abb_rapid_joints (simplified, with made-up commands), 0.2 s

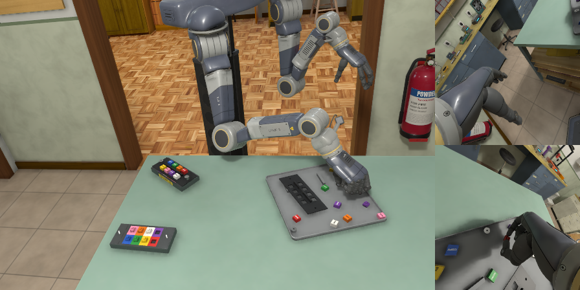R joints 30 34 -37 82 17 -72 7, 597 -225 26, 0 0 -100, 100 4 0, 3, tips 18 33 107, 18 58 108, 7 44 65, -10 41 57, -22 41 52. L joints -23 12 26 138 -3 -111 -6, 371 201 137, 0 0 -100, -100 0 0, 96, tips 15 12 123, 21 -106 124, 4 -106 125, -13 -107 122, -28 -104 102. Torso joints 558. Base. Camera 940 -1014 775, -62 56 -55, 72 68 -12
T_ROB_R: MoveAbsJ [29.9,33.9,-37.2,81.6,16.6,-71.6,6.8], v10, fine, tool0;
T_ROB_R: g_MoveTo 3.3;
T_ROB_R: Set_thumb [17.7,32.8,106.8];
T_ROB_R: Set_index [18.3,58.4,108.0];
T_ROB_R: Set_middle [6.8,43.8,64.6];
T_ROB_R: Set_ring [-9.7,41.0,57.5];
T_ROB_R: Set_little [-21.5,41.0,52.3];
T_ROB_L: MoveAbsJ [-23.0,11.5,26.3,137.9,-2.6,-111.2,-6.3], v10, fine, tool0;
T_ROB_L: g_MoveTo 96.0;
T_ROB_L: Set_thumb [15.1,12.0,123.1];
T_ROB_L: Set_index [21.1,-105.7,124.2];
T_ROB_L: Set_middle [4.0,-106.2,125.3];
T_ROB_L: Set_ring [-12.5,-106.9,121.5];
T_ROB_L: Set_little [-28.1,-104.4,102.2];
Set_torso [558.0];
Set_base [0.0,0.0,0.0];

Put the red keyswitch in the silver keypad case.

T_ROB_R: MoveAbsJ [34.8,31.8,-35.1,90.1,16.0,-77.8,6.7], v300, fine, tool0;
T_ROB_R: g_MoveTo 0.4;
T_ROB_R: Set_thumb [17.9,38.5,104.0];
T_ROB_R: Set_index [19.4,52.2,104.9];
T_ROB_R: Set_middle [6.8,44.8,63.0];
T_ROB_R: Set_ring [-9.8,41.5,56.5];
T_ROB_R: Set_little [-21.5,41.9,50.6];
T_ROB_L: MoveAbsJ [-23.0,11.5,26.3,138.0,-2.7,-111.3,-6.3], v10, fine, tool0;
Set_base [0.0,0.1,0.0];
